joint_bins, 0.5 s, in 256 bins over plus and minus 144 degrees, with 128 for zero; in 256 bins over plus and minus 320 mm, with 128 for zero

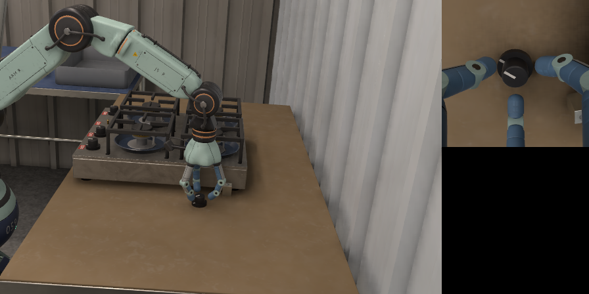R joints 5 32 78 1 60 -52, 556 -51 35, 0 0 -100, 69 72 0, 43, tips 0 -29 147, 26 15 147, -25 15 147. Torso joints 181. Base. Camera 587 -1282 659, 1 93 -37, 100 2 7

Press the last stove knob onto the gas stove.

128 129 128 128 127 128 43 128 131 128 126 127 128 131 126 128 128 128 128 128
